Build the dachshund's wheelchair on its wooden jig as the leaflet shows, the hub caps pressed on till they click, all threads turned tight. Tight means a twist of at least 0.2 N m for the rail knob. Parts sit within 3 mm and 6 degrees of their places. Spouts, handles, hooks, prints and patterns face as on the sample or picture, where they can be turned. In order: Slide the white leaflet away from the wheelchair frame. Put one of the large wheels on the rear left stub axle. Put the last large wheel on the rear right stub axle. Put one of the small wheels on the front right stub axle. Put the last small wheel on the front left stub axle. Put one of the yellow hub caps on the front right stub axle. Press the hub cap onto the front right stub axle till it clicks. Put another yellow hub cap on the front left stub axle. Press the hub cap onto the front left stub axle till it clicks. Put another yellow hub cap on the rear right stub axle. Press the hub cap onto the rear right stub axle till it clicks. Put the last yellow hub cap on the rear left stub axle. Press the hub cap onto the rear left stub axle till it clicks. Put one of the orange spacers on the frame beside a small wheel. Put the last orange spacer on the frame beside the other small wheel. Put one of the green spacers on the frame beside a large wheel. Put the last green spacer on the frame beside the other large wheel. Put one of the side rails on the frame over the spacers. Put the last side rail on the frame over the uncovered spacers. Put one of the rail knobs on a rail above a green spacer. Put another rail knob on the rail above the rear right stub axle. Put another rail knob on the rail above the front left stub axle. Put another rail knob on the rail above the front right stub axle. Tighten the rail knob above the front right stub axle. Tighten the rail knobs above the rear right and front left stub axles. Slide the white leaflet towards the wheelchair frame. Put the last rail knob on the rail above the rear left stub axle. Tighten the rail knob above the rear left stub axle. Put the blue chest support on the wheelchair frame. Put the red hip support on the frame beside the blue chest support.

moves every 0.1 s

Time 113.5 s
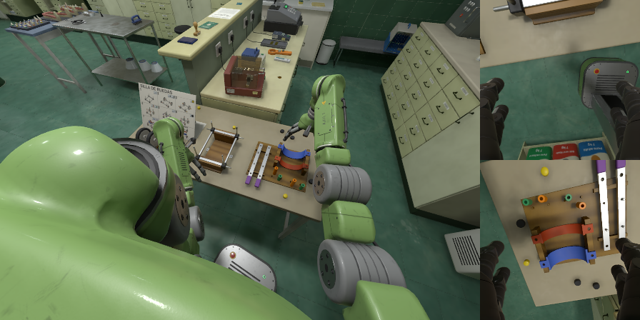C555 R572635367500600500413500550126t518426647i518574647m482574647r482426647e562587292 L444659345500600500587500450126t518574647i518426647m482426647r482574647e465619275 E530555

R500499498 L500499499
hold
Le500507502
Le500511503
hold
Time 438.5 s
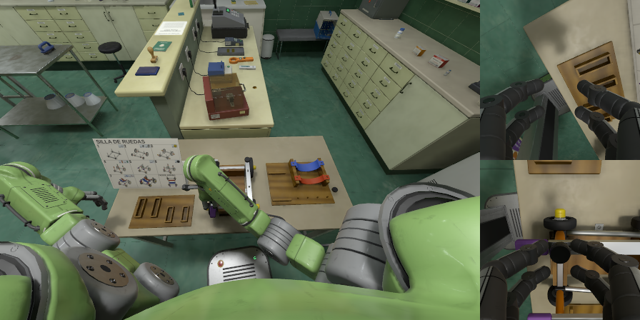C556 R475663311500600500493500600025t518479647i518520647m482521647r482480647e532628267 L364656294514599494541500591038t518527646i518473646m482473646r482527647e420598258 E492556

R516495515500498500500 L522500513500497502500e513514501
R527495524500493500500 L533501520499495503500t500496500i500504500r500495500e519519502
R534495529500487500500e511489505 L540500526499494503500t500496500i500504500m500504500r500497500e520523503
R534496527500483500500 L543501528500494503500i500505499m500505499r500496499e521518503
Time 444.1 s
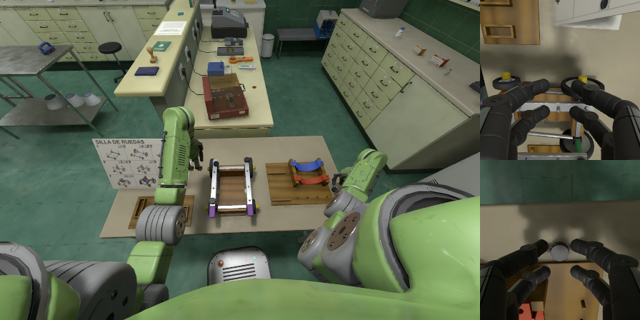C556 R633695339500600500504500400025t518479647i518520647m482521647r482480647e581617284 L454650347500600500496500600024t518520647i518480647m482480647r482520647e453610273 E492556

hold
hold
R498508499
R496517500501499500500
R497517500
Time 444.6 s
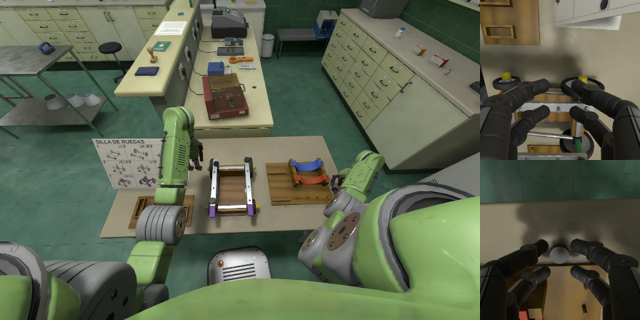C556 R632698339500600500504500400025t518479647i518520647m482521647r482480647e581619284 L454650347500600500496500600024t518520647i518480647m482480647r482520647e453610273 E492556

R499512499
R499506499
hold
hold
R499499498t500503500i500497500m500497500r500503500
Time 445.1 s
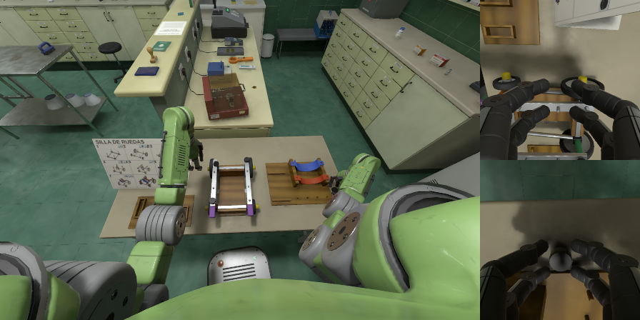C556 R632702339500600501505501400025t518479647i518520647m482520647r482480647e581620284 L454650347500600500496500600024t518520647i518480647m482480647r482520647e453610273 E492556

Rt500506500i500495500m500494500r500505500
Ri500495500r500506500
Rt500506500i500495500m500494500r500506500
Rt500506500i500495500m500494500r500506500
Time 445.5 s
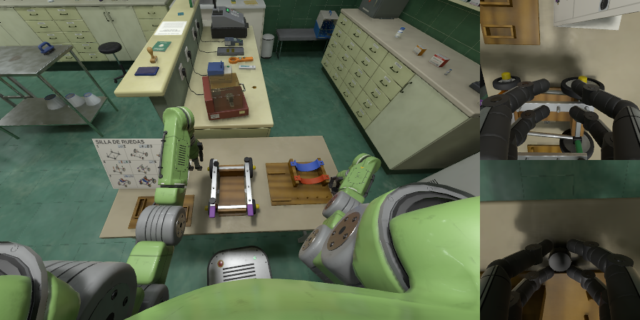C556 R632702339500600501505501400014t518486647i518515647m482515647r482485647e581620284 L454650347500600500496500600024t518520647i518480647m482480647r482520647e453610273 E492556

Rt500506500i500495500m500494500r500506500
Rt500506500i500495500m500494500r500506500
Rt500506500i500495500m500494500r500506500
Rt500500499i500497500m500493499r500501499
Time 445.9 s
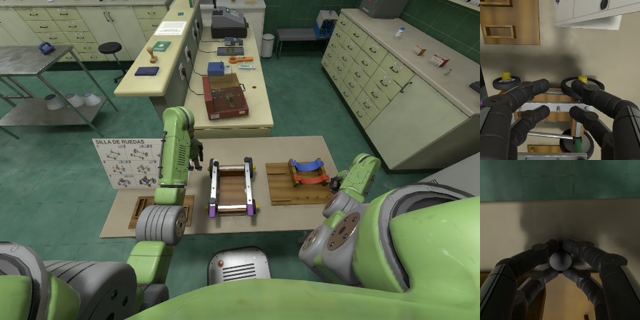C556 R632702339500600501505501400002t519492647i518511647m482510648r482491648e581620284 L454650347500600500496500600024t518520647i518480647m482480647r482520647e453610273 E492556

Rt500503498i500495498m500494497r500506497
Rt500507496i500491495m500489494r500510495
Rt500510495i500487493m500486492r500514493
Rt500506497i500492496m500492496r500509496
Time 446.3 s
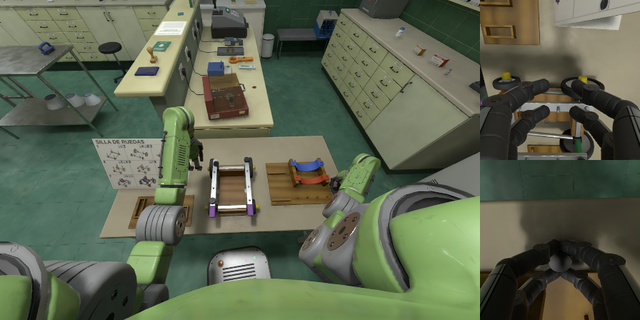C556 R632702339500600500505500400000t519494645i518507645m482506646r482493646e581620284 L454650347500600500496500600024t518520647i518480647m482480647r482520647e453610273 E492556

Ri500493497r500508497
R500499499
Rt499505498
hold
